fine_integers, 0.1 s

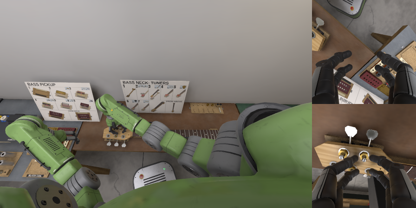R 418 141 71, -21 1 -98, -6 -100 1, 23, tips 19 -19 146, 18 20 146, -18 19 146, -18 -19 146. L 386 412 134, 0 -1 -100, -39 92 0, 55, tips 19 36 147, 18 -36 147, -18 -36 147, -18 35 147. Base. Head -16 57. Camera 100 -17 794, 52 -15 -84, -28 -96 0
41844,14073,7059,-31204,974,3377,2340,1869,-1949,14625,1842,1991,14648,-1842,1948,14629,-1842,-1941,14648,38555,41160,13408,6267,-30754,75,5533,1852,3570,14699,1842,-3563,14675,-1842,-3584,14681,-1842,3531,14689,0,0,0,-2794,9953

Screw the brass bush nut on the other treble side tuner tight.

41797,14019,6182,-31215,687,3358,2355,1873,-1956,14624,1842,2002,14644,-1842,1899,14639,-1842,-1965,14656,38562,41155,13431,6259,-30767,56,5515,1852,3570,14703,1842,-3524,14632,-1842,-3575,14687,-1842,3521,14695,0,4,1,-2792,9949
